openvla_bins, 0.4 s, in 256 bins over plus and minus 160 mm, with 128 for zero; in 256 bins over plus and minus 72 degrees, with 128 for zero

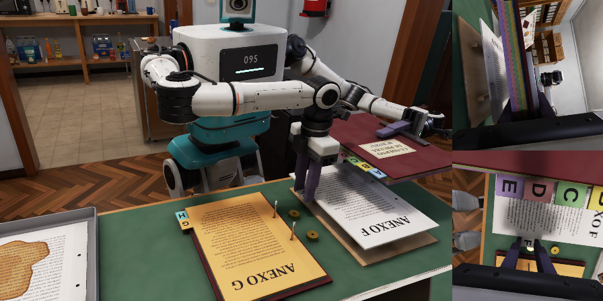R 195 103 811, -3 88 47, 36 45 -82, 33. L 409 -24 861, -84 23 -48, 3 -88 -48, 37. Base. Camera 536, 2 -88 -48

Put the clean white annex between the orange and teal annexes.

70 116 95 128 128 127 0 128 128 128 128 128 128 0 128 128 128
